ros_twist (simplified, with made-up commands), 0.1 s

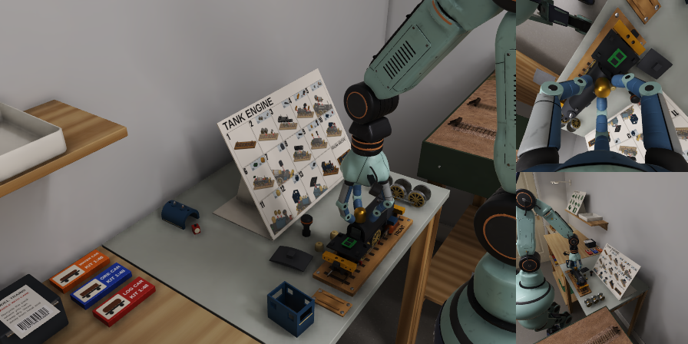R 225 -147 130, 0 0 -100, 98 -22 0, 34, tips 0 -25 147, 22 12 147, -22 12 147. Base. Camera 191 708 744, 24 -82 -52, -96 -26 -3

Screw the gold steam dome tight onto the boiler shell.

twist: {linear: {x: 0.000, y: 0.000, z: 0.000}, angular: {x: 0.00, y: -0.01, z: 2.04}}
gripper: {position: 0.034}
thumb: {thumb_x: 0.000, thumb_y: 0.000, thumb_z: 0.000}
index: {index_x: 0.000, index_y: 0.000, index_z: 0.000}
middle: {middle_x: 0.000, middle_y: 0.000, middle_z: 0.000}
cmd_vel: {linear: {x: 0.000, y: 0.000}, angular: {z: 0.00}}
